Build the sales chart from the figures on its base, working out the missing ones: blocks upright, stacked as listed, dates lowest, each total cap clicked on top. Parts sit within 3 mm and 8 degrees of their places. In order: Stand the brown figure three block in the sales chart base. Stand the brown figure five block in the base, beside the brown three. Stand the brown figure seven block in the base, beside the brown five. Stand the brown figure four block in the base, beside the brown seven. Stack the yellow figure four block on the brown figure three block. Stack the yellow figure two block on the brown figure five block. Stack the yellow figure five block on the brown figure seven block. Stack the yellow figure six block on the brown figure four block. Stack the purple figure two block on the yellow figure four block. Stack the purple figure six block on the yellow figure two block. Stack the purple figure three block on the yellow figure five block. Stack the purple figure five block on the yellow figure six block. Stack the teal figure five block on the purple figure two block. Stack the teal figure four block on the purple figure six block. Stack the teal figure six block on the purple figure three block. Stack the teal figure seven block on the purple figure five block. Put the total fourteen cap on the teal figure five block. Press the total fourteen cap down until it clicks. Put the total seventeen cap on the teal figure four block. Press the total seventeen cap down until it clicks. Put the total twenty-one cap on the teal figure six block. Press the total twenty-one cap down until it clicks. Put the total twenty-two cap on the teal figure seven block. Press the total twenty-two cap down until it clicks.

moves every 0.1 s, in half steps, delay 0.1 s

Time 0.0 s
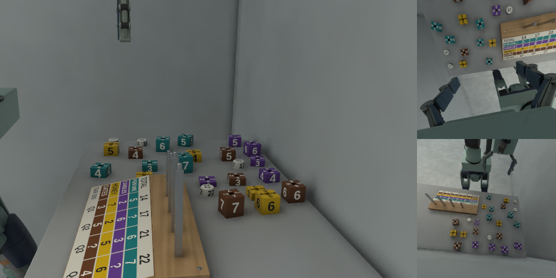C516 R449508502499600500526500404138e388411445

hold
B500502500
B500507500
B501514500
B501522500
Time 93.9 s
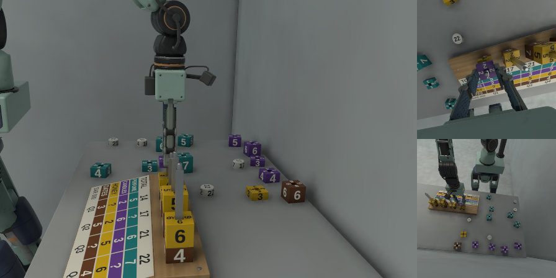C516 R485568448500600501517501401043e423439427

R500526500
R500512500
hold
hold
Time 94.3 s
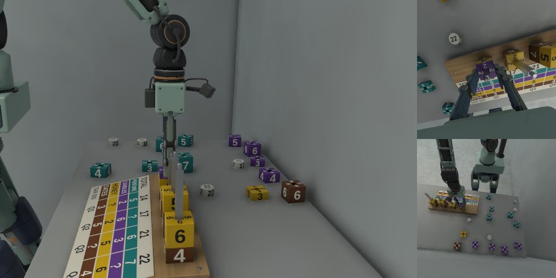C516 R485571448500600501517501401043e424441426

R500502500500500500515
hold
hold
hold
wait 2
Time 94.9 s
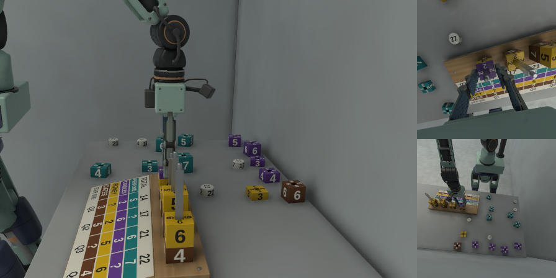C516 R485571448500600501517501401052e424441426

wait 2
R500498500
R500494500
R500482500
R500466500
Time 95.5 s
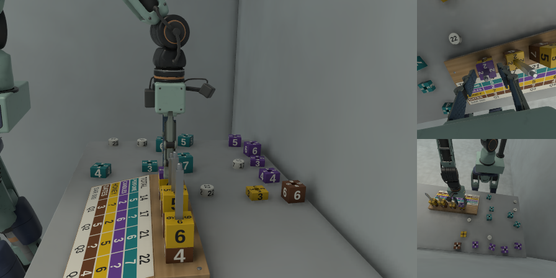C516 R485571448500600501517501401058e424440426

R500444502e472478501
R502424504
R507416513
R517426533502500498500
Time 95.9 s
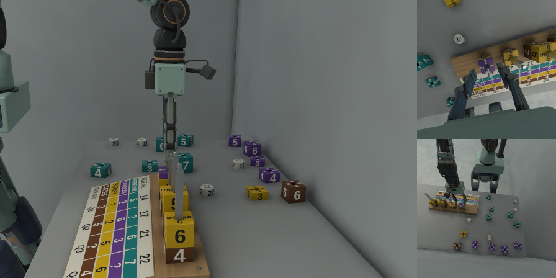C516 R485557448500600500517500401058e417433429

R531444553502498496500
R541466575502496496500
R548490590501496494500
R551508594503496492500e549520528
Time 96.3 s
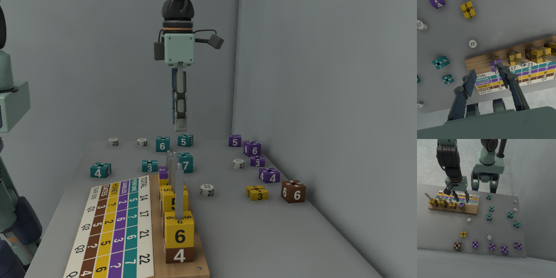C516 R492546461503600502518501402058e420432436

R553520596503496492500e555526527
R551528594503496492500e557530533
R551532596503496492500e558530541
R553532594503496490500e556532545
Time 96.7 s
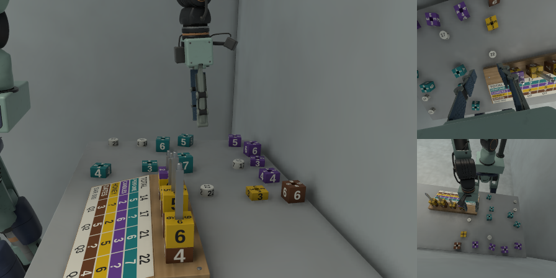C516 R503551482509600504521502402058e433438443

R552532592501496490500e552534547
R550532592501496490500e551538550
R551532594503496492500
R551532594503496492500
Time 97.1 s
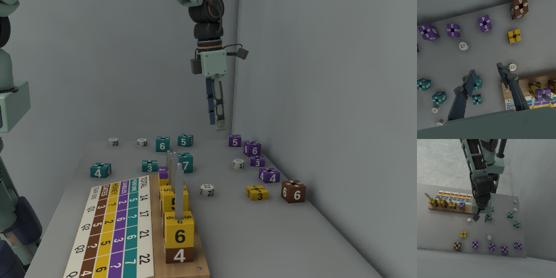C516 R514558502514599505524501403058e445447454

R550532592503496490500
R551532594503496490500
R550532592503496490500
R550532592501496490500
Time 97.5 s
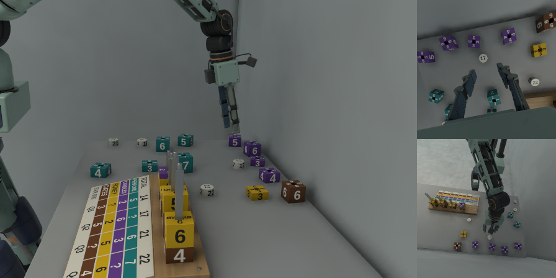C516 R525566523519598507527502404058e453458468

R550532592503498490500
R550530590503496490500e526566566
R548528582503496492500e520568560
R541524573501498492500e511560559
